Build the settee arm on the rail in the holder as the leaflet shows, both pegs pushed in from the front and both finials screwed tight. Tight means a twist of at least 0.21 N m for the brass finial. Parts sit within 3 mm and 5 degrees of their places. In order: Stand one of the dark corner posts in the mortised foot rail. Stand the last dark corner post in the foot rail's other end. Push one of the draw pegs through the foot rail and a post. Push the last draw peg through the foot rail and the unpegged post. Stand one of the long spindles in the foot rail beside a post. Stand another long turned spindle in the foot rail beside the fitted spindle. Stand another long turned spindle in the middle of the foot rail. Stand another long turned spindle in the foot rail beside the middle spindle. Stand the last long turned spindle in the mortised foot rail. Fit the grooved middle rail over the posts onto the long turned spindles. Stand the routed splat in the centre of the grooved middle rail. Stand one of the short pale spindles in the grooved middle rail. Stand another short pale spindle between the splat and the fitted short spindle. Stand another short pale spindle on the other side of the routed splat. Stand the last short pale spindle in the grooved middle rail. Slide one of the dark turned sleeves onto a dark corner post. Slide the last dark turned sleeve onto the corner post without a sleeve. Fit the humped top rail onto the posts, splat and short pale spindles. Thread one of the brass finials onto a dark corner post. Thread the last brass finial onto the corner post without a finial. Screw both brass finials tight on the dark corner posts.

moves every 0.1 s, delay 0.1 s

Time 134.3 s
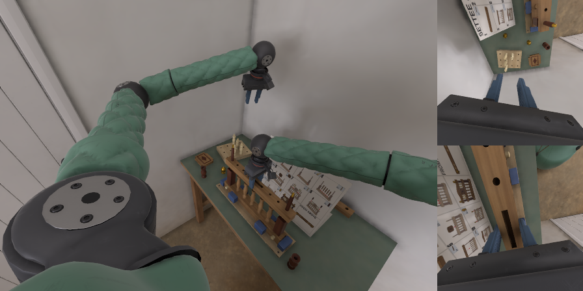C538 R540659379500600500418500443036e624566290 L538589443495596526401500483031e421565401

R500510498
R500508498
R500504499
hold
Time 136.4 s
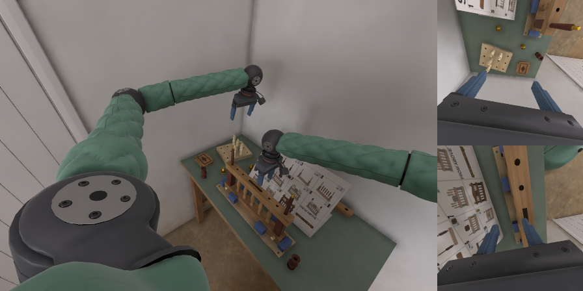C538 R557652381500600500418500443050e632563284 L526618454483598511419493441096e418572399

R551492483e527497475 L480539514497472505500
R544494469e530498470 L479540514498471506500
R537497458e531498467 L478542514498471507500
R531497452 L479540515499472508500
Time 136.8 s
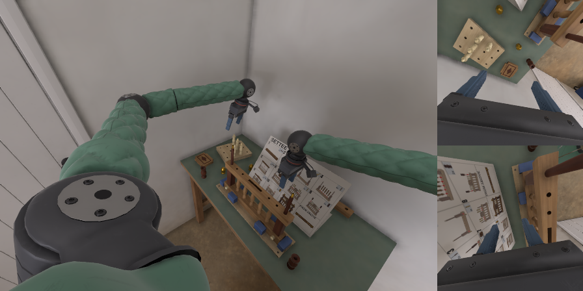C538 R573651372500600500418500443050e642561273 L519634460474597500446485417096e420576399

R530499449 L479543515500472509500
R529498451e528499461 L481540516501472510500
R529499450e525496462 L481541515501473511500
R529499450 L480540515502474512500
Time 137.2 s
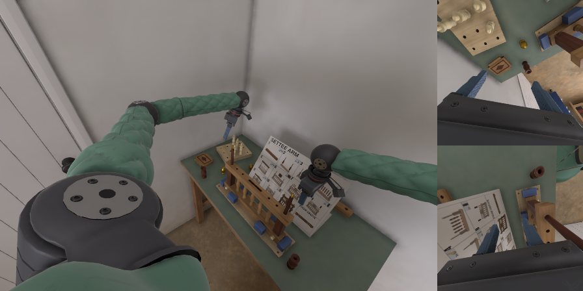C538 R586651353500600501418501443050e656559256 L510652468464592486487480403096e426583400

R529500449 L479541515503474512500
R528499451 L481538515504475513500
R530499449e520497454 L480541515504474514500e548523502
R529499451e517495456 L481540514504476514500
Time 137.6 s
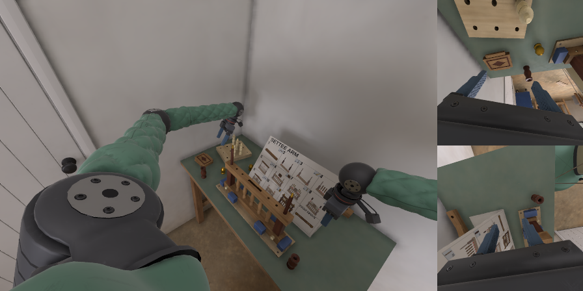C538 R600651329500600501418501443050e669555230 L500673476455584471533486407096e440593401

R529498451 L481539516504478515500
R528499451 L482539515504482513500
R528499451e512499451 L484536512503489509500
R527499452e509497453 L486530508502494505500
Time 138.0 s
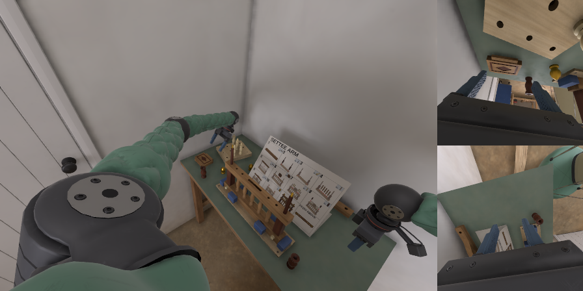C538 R610650312500600501418501443050e674554213 L493687482450578462558497418096e455600401

R525499456e507498455 L493520502
R521499462e504500463 L497511498
R515498474 L499503497
R508499485
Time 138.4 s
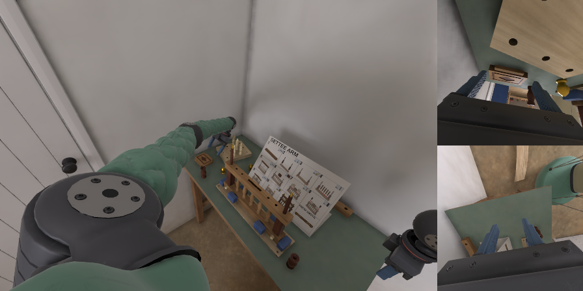C538 R619651295500600501418501443050e677552192 L490696485449576461560500420096e468605399

R503500493
hold
R500499499
hold
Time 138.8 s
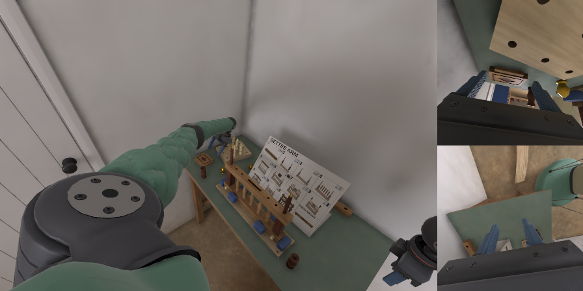C538 R621651293500600500418500443050e677552188 L491697485448576461560500420096e470606399

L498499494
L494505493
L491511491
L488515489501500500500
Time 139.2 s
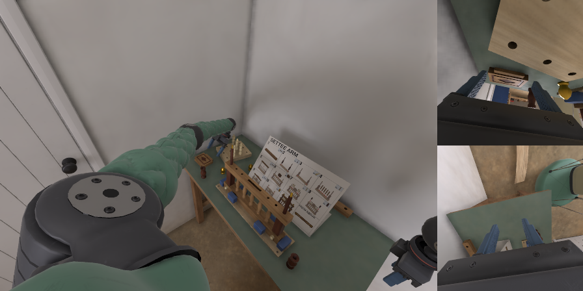C538 R621651293500600500418500443050e677552188 L489700484448576461560500420096e468607398

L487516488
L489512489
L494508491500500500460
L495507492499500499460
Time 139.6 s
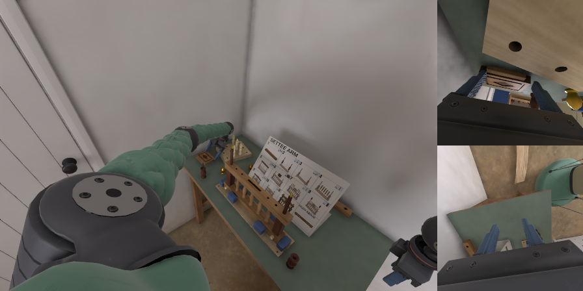C538 R621651293500600500418500443050e677552188 L486704483447577464559503420096e463609398

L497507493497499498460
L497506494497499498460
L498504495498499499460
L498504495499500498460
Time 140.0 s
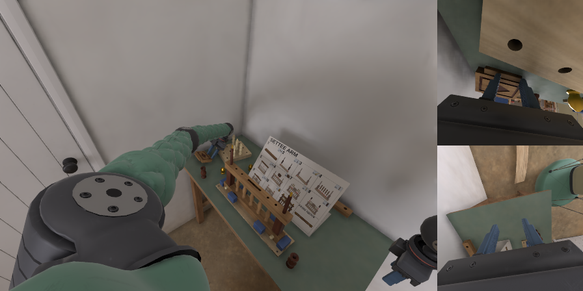C538 R621651294500600500418500443050e677553189 L485705482447576463559503420030e464610398

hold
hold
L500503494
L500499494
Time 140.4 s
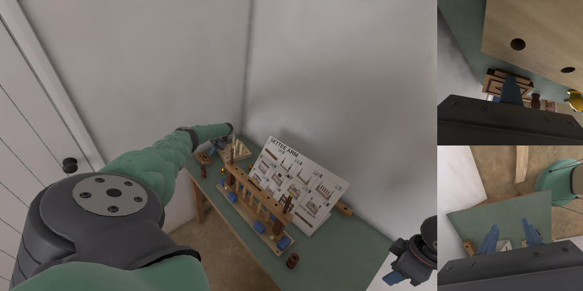C538 R621651294500600500418500443050e677553189 L485705482447576463559502420000e463609398

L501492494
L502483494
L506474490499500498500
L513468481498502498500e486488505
